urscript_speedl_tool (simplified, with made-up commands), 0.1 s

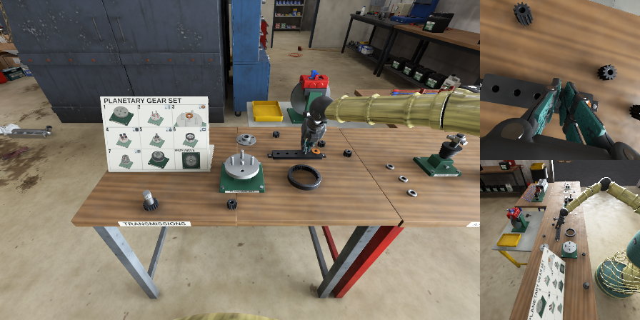R 292 545 758, 3 93 36, 100 0 -7, 10. Base. Camera 1449, 0 64 77, 100 0 0

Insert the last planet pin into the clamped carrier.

speedl(in_tool([0.024, -0.002, -0.072, 0.00, 0.00, 0.00]), a=5)
rq_move(255)
set_base([0.000, 0.000, 0.00])
